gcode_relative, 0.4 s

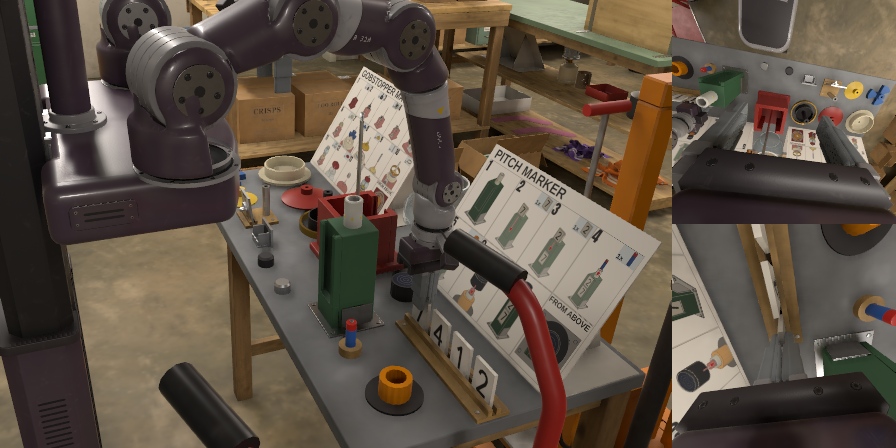R 468 -120 71, -2 0 -100, -100 0 2, 5. L 290 177 401, 0 0 -100, 0 100 0, 94. Base. Camera -76 -965 743, 35 81 -47, 92 -38 4

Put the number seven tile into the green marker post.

T1 G91 G1 X0.2 Y-0.7 Z5.9 A0.0 B0.0 C0.0 S0.0
